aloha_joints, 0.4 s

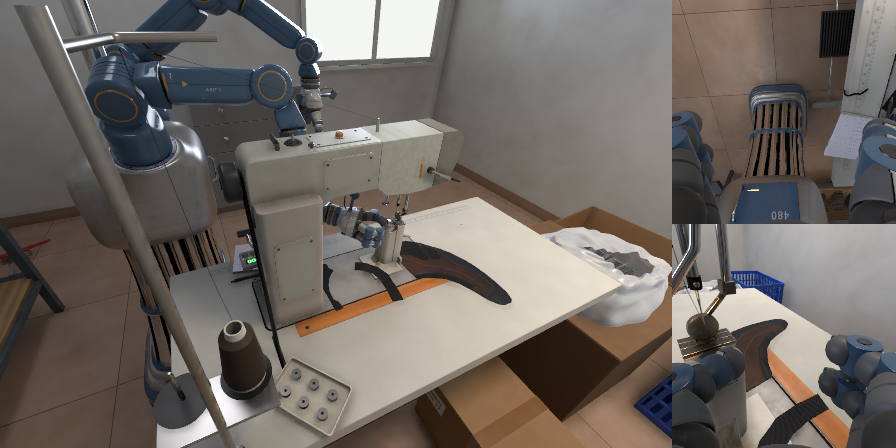R joints 7 82 -39 92 26 -71 101, 558 -484 164, 76 -64 -13, -63 -77 7, 56, tips 0 -40 111, 15 39 112, -15 39 112. L joints -32 57 -9 74 -12 58 124, 523 -68 327, 0 0 -100, 0 -100 0, 115, tips 0 72 116, 15 -71 117, -15 -71 117. Torso joints 310. Camera 164 -1032 641, 35 74 -57, 91 -42 2
[-0.566, 1.003, -0.165, 1.300, -0.203, 1.015, 2.157, 1.00, 0.000, 0.072, 0.116, 0.015, -0.071, 0.117, -0.015, -0.071, 0.117, 0.123, 1.424, -0.672, 1.613, 0.446, -1.236, 1.764, 0.49, 0.000, -0.040, 0.111, 0.015, 0.039, 0.112, -0.015, 0.039, 0.112, 0.310]

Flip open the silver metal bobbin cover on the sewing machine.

[-0.566, 1.008, -0.165, 1.292, -0.202, 1.019, 2.158, 1.00, 0.000, 0.072, 0.116, 0.015, -0.071, 0.117, -0.015, -0.071, 0.117, 0.125, 1.430, -0.683, 1.635, 0.423, -1.222, 1.750, 0.49, 0.000, -0.041, 0.111, 0.015, 0.038, 0.113, -0.015, 0.038, 0.113, 0.310]
